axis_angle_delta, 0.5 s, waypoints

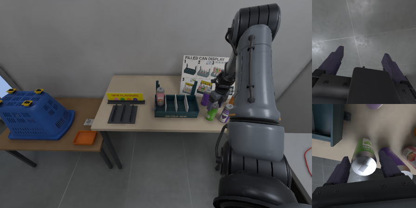R 47 -748 915, 0 0 -100, -74 -67 0, 68. L 584 153 746, 0 0 -100, 0 -100 0, 94. Base. Head -70 45. Camera 187 -77 1522, 24 -67 -71, -94 -34 0

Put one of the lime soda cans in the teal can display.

right position: 0.0 0.0 0.0; rotation: -0.97 -0.18 -0.18 0.1; gripper: 4.2
base: 0.0 0.0 0.0
